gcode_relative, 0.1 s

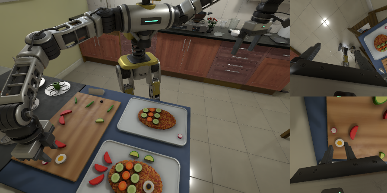R 460 -558 879, 0 0 -100, -92 39 0, 36. L 439 321 1122, 0 0 -100, 0 -100 0, 110. Base. Camera 776 -356 1357, -65 34 -68, 42 90 5

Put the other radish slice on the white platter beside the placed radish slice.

T1 G91 G1 X-2.3 Y-11.4 Z-5.1
